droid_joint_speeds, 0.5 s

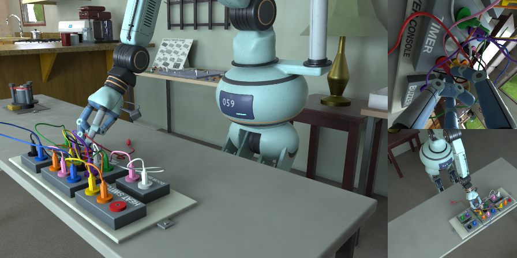R joints 6 45 108 -14 -20 12, 590 -53 792, 61 0 -79, 79 -5 61, 14, tips 0 28 103, 10 -1 144, -7 -2 142. Torso joints 271. Base. Camera 977 730 1068, -67 -68 -28, -71 70 -1

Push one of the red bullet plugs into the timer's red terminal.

[0.00, 0.03, -0.01, 0.02, -0.02, -0.02, 0.89, 0.000, 0.000, 0.000, 0.000, 0.000, 0.000, 0.000, 0.000, 0.000, 0.000, 0.000, 0.000, 0.000]
